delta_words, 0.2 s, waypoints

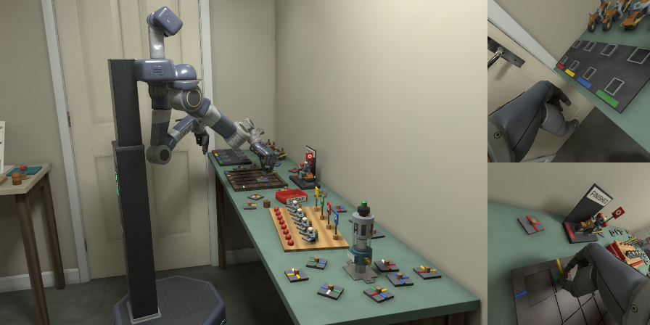R 106 531 1891, 0 100 -2, 83 -1 -56, 7, tips 15 30 124, 16 60 125, 6 44 65, -10 42 57, -22 42 52. L -222 487 2129, 0 100 0, -12 0 -99, 20, tips 15 -22 125, 15 -71 126, 7 -43 74, -10 -41 66, -21 -39 60. Base. Camera 566, -1 25 97, 100 2 0

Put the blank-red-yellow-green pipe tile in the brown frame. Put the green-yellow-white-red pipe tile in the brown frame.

R up 8 tipaway 0 open 12t500493500i499510500m500501504r500500502l501498503 L tipaway 0 open 1t500500500i500500500m500499499r500500499l500500500 B500500500
